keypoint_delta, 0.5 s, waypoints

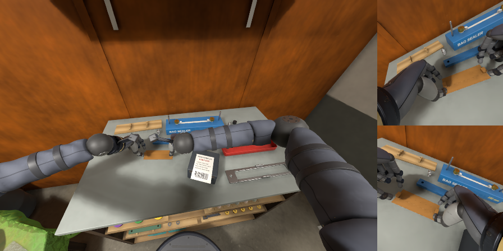R -85 508 366, -29 96 -1, 0 1 100, 15, tips 15 25 124, 15 68 126, 6 44 75, -10 40 66, -22 39 59. L -222 506 363, 29 96 1, 7 -1 -100, 15, tips 15 -26 124, 15 -68 125, 6 -43 74, -10 -40 66, -22 -39 60. Base. Head 0 43. Camera 547, 0 68 73, 100 0 0

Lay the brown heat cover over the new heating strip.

R502524500500500505501500496t500500500i500500500m500500500r500500500l500500500 L502524504500500494501500503t500500500i500500500m500500500r500500500l501500499 B500500500 E501500
